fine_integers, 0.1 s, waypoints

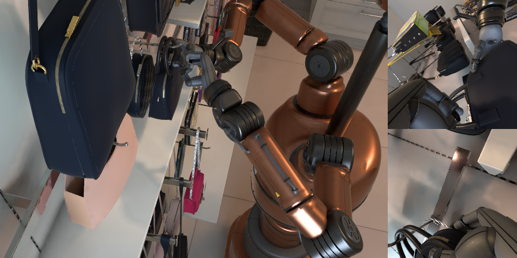R 467 70 1177, 16 84 52, 96 -25 11, 29, tips 20 15 104, 16 57 106, 4 57 105, -9 57 101. L 441 154 1227, 97 -18 -19, 10 92 -39, 0, tips 18 -37 67, 15 -41 105, 5 -37 62, -9 -34 55. Camera 301 874 2023, 7 -57 -82, -98 -17 3
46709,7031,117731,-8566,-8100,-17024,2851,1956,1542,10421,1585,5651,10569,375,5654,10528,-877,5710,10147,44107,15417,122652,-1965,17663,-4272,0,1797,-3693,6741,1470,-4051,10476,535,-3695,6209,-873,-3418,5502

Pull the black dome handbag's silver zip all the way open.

46626,6916,117640,-8545,-8096,-16995,1240,1814,4713,9345,1596,3747,9859,374,4778,10201,-878,5334,10074,45066,15419,122591,436,18033,-2777,0,1726,-3729,6710,1466,-4079,10489,521,-3647,6280,-876,-3426,5503
